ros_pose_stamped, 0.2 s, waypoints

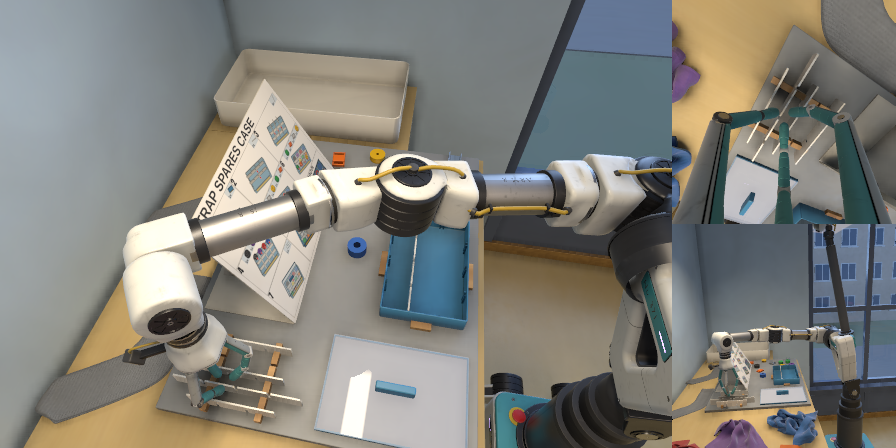R 721 120 78, 0 0 -100, -2 -100 0, 17, tips 0 -15 200, 13 7 199, -13 8 199. Base. Camera 464 324 816, 14 -60 -79, -98 -18 -3
pose: {position: {x: 0.7215, y: 0.1195, z: 0.0779}, orientation: {x: 1.000, y: -0.010, z: -0.002, w: 0.002}}
gripper: {position: 0.0173}
thumb: {thumb_x: 0.0000, thumb_y: -0.0152, thumb_z: 0.1999}
index: {index_x: 0.0131, index_y: 0.0071, index_z: 0.1993}
middle: {middle_x: -0.0130, middle_y: 0.0076, middle_z: 0.1995}
base: {forward: 0.0000, left: 0.0000, turn_left: 0.000}

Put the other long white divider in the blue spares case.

pose: {position: {x: 0.7217, y: 0.1196, z: 0.0779}, orientation: {x: 1.000, y: -0.009, z: -0.001, w: 0.000}}
gripper: {position: 0.0167}
thumb: {thumb_x: 0.0000, thumb_y: -0.0151, thumb_z: 0.1999}
index: {index_x: 0.0130, index_y: 0.0070, index_z: 0.1993}
middle: {middle_x: -0.0129, middle_y: 0.0075, middle_z: 0.1994}
base: {forward: 0.0000, left: 0.0001, turn_left: 0.000}
